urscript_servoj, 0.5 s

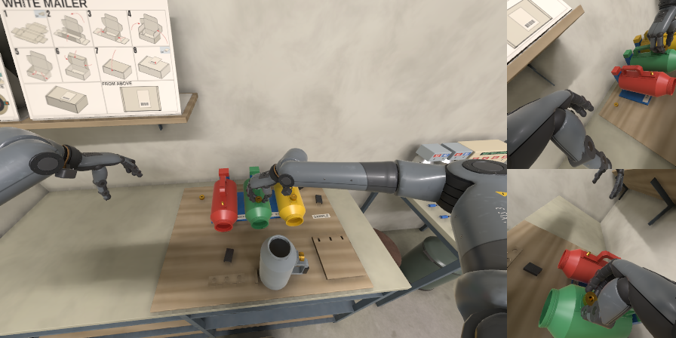R joints 69 62 -82 109 87 -37 -8, 555 -64 196, 0 0 -100, 38 93 0, 22, tips 16 26 124, 25 65 125, 6 64 125, -14 43 56. L joints 5 86 1 118 86 -60 5, 538 364 338, 0 1 -100, -91 42 0, 87, tips 17 5 123, 28 -98 125, 6 -99 125, -17 -99 121. Torso joints 779. Base. Head -5 41. Camera 133 -7 722, 75 -6 -66, -9 -100 0
servoj([1.2094, 1.0735, -1.4247, 1.9107, 1.5139, -0.6416, -0.1368]) # right
rq_move(197) # right
set_thumb([0.016, 0.026, 0.124]) # right
set_index([0.025, 0.065, 0.125]) # right
set_middle([0.006, 0.064, 0.125]) # right
set_ring([-0.014, 0.043, 0.056]) # right
servoj([0.0952, 1.5057, 0.0110, 2.0584, 1.5010, -1.0458, 0.0902]) # left
rq_move(24) # left
set_thumb([0.017, 0.005, 0.123]) # left
set_index([0.028, -0.098, 0.125]) # left
set_middle([0.006, -0.099, 0.125]) # left
set_ring([-0.017, -0.099, 0.121]) # left
set_torso([0.779])
set_base([0.000, 0.000, 0.0000])
set_head([-0.0860, 0.7207])

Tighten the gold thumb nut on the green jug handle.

servoj([1.1941, 0.7762, -1.1944, 1.4275, 2.0245, -1.2864, -1.3270]) # right
rq_move(180) # right
set_thumb([0.016, 0.025, 0.124]) # right
set_index([0.025, 0.070, 0.125]) # right
set_middle([0.006, 0.070, 0.125]) # right
set_ring([-0.013, 0.041, 0.064]) # right
servoj([0.0949, 1.5032, 0.0077, 2.0549, 1.5002, -1.0436, 0.0863]) # left
rq_move(23) # left
set_thumb([0.017, 0.006, 0.124]) # left
set_index([0.028, -0.099, 0.125]) # left
set_middle([0.006, -0.098, 0.125]) # left
set_torso([0.781])
set_head([-0.0845, 0.7209])
